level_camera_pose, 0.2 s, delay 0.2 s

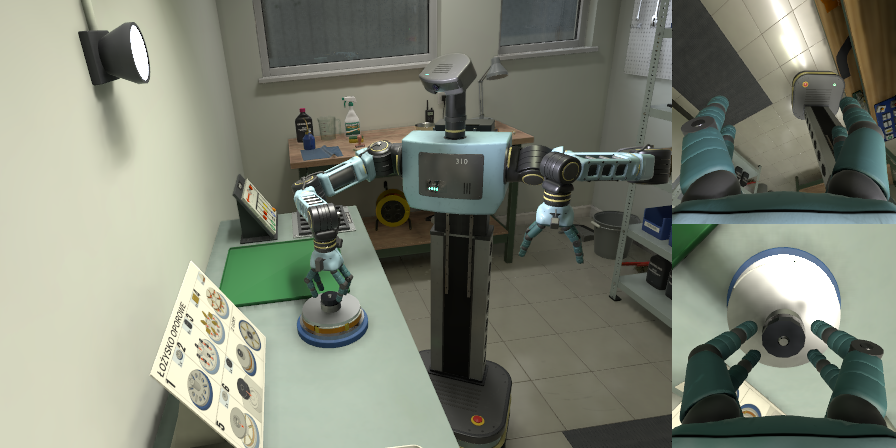R -71 674 1101, 0 100 0, 91 0 -41, 55, tips 18 -35 131, 19 36 131, -19 35 131, -19 -36 131. L 497 575 1058, 0 100 0, -91 0 42, 112, tips 19 66 131, 19 -66 131, -19 -66 131, -19 66 131. Base. Camera 783, -3 40 92, 100 8 0
R482668525500600500591500459055t500500500i500500500m500500500r500500500 L624644515500600500409500542112t500500500i500500500m500500500r500500500 B500500500

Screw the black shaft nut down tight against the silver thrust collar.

R482652525500600500591500459054
